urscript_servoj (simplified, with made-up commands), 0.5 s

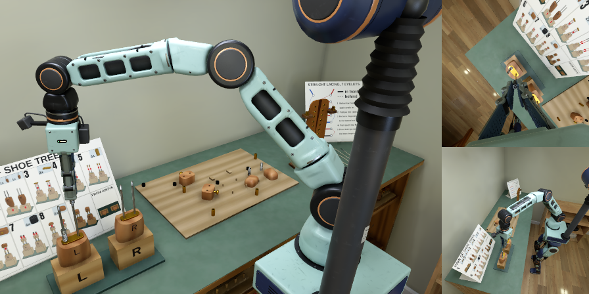R joints -31 39 23 65 -13 75 -16, 464 432 309, 2 7 -100, 93 -38 0, 11. Torso joints 438. Base. Camera -309 594 811, 69 -55 -47, -61 -79 3
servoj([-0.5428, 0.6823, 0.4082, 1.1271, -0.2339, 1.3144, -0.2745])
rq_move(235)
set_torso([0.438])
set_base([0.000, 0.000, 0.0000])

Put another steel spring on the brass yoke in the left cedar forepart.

servoj([-0.5404, 0.6868, 0.4058, 1.1556, -0.2357, 1.2818, -0.2719])
rq_move(255)
set_base([0.000, 0.000, 0.0001])
